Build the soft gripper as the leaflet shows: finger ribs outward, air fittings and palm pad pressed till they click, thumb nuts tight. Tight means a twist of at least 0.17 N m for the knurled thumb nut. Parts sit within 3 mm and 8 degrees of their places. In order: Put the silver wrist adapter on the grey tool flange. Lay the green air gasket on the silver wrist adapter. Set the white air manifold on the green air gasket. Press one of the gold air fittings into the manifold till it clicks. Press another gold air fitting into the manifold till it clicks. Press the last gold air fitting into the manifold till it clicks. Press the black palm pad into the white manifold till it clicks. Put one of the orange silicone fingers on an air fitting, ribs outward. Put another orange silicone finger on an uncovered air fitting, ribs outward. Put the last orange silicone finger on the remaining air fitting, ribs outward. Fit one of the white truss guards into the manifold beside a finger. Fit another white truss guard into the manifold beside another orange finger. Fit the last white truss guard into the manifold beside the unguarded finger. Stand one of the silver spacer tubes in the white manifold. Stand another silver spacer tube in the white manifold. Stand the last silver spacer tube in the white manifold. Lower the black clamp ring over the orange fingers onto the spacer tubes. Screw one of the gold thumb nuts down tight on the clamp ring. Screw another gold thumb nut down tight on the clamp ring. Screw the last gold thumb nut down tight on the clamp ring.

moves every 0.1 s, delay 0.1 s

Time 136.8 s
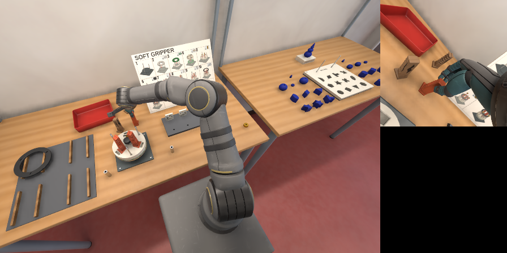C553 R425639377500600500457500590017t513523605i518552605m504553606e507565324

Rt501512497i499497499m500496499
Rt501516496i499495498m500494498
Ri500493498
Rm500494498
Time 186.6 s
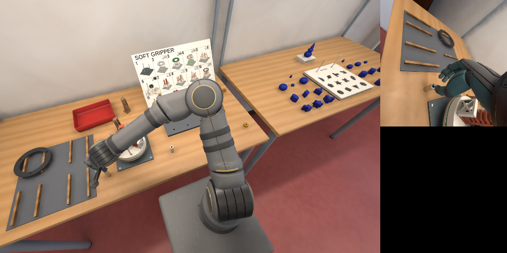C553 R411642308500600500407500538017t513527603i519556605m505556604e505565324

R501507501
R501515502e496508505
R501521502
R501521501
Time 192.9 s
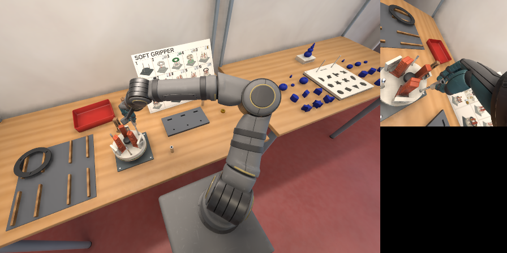C553 R439617349499600499421500561007t512530605i520549606m505551605e540566324

R501509501
R500509500499500501500
R500510500
R500515500
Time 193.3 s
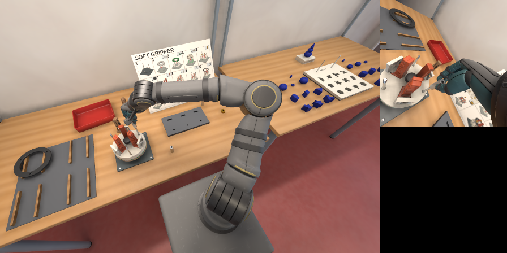C553 R439619349496600496421499561007t512530605i520549606m505551605e540567325

R500520501
R501524501
R501525501
R501524500e498505505
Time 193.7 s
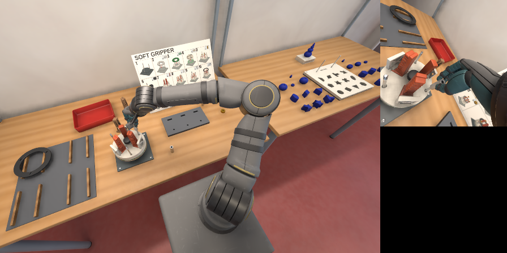C553 R438625349495600496421499561007t512530605i520549606m505551605e540567325

R500521500
R500517500
R500513501
hold
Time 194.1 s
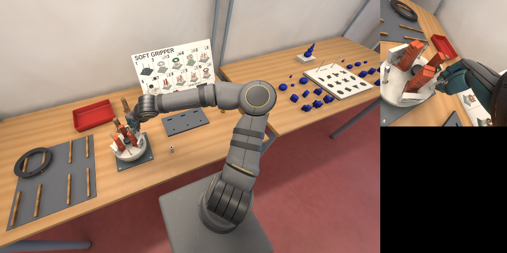C553 R438632349495600496421499561007t512530605i520549606m505551605e539569327

hold
hold
hold
Rt502511496i498492497
hold
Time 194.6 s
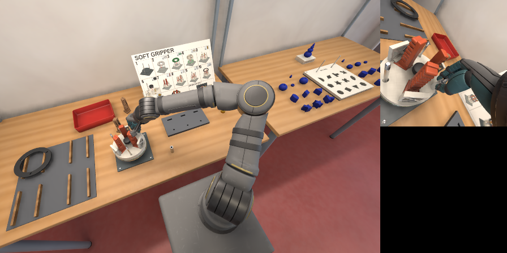C553 R438634349495600496421499561007t512530605i520549606m505550605e539569327

hold
Rt501506498i499496498m500498499
Rt500501500i501500500m500501500
Rt500499500i500501500
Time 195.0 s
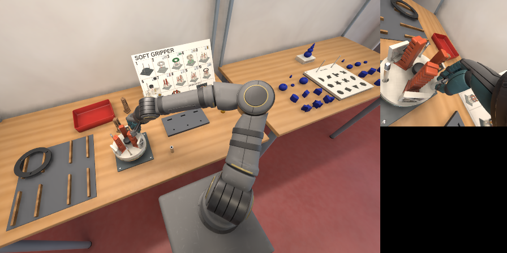C553 R438634349495600496421499561008t513529605i520549606m505550605e539569327

Rt500499500i500502500m500502500
Rt500498500i499502500m500503500
Rt500498500i500503500m500503500
Rt500491499i500509499m500508500
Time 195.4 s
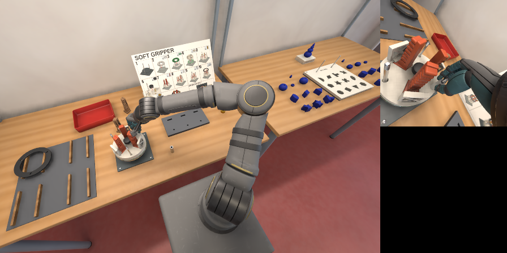C553 R439634349495600496421499561012t513527605i520551606m505552605e539569327

hold
Rt500494500i500507500m500505500
Ri500503500
Rm501500500
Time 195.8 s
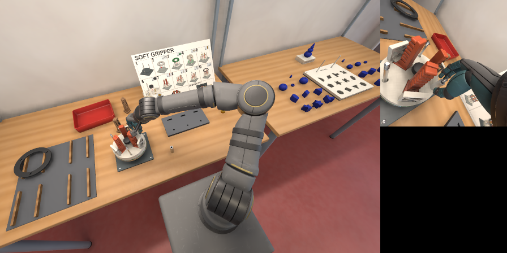C553 R439634349495600496421499561027t512519604i520559605m505560605e539569327

hold
R500493500
R500483500
R502469502500501500500
R504457505500502500500e508495493
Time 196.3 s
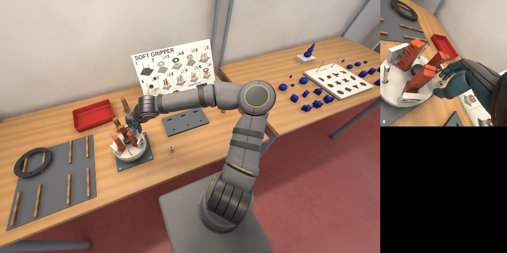C553 R439630349495600496421499561028t512519605i520560605m506560605e539568326

R510453513500504500500
R518456524500508500500
R526468536500512499500
R533483546500515499500
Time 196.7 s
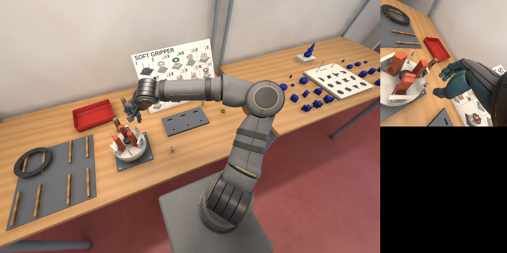C553 R442617354495600497424498565028t512519605i520560605m506560605e542567324

R537498552500517499500e513502495
R540510554501518499500e512504497
R542516552501519499500e511505498
R543519549501519499500e510504498
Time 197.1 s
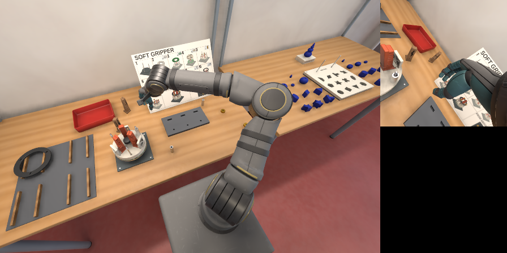C553 R453616370496600498438499578028t512519605i520560605m506560605e546567322

R543519545501518499500e509504498
R543520541501518499500e508503498
R543519538501517499500e508503498
R543519534500517498500e507503498
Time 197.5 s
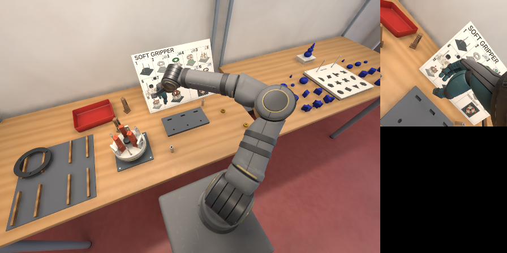C553 R467623384496600499455499589028t512519605i520560605m506560605e549568321

R543518532500516499500e507503498
R543517529500516498500e506503498
R542517527500516499500e506504499
R542516525501515499500e506504499
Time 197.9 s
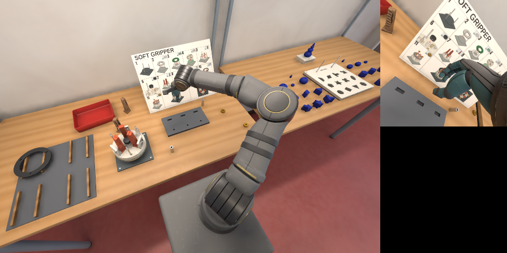C553 R481629395497600499472500596028t512519605i520560605m506560605e552569321

R540516523500515499500e506505500
R539515522500514499500
R538515520500514499500
R538514519500513499500
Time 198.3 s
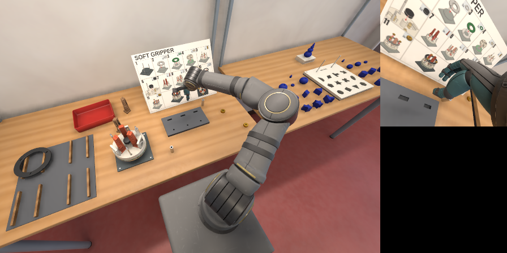C553 R494634402498600500488500599028t512519605i520560605m506560605e554571321

R537514518500513499500
R537514517500513499500e504507502
R535513516500512499500e504508502
R533512514500511499500e504508502
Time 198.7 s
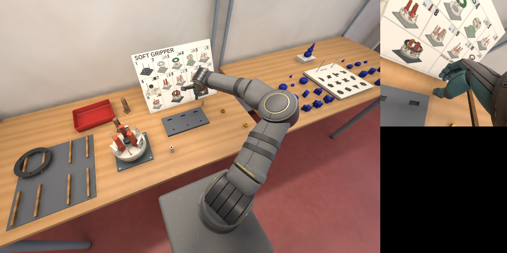C553 R506639408499600500502500600028t512519605i520560605m506560605e555573321

R526510510500509499500e502506502
hold
R507503503
hold
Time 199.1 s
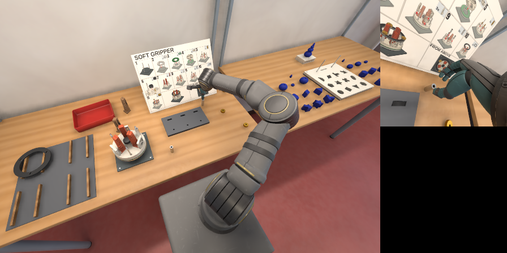C553 R514641411500600500512500599028t512519605i520560605m506560605e556574321

hold
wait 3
R500507500
R500514500
R500521500
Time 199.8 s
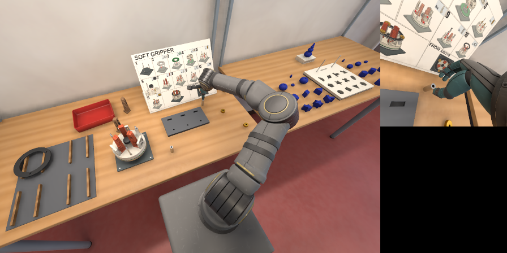C553 R514642411500600500512500599028t512519605i520560605m506560605e556575322

R500522501
R501519500
R500515500
R500509500
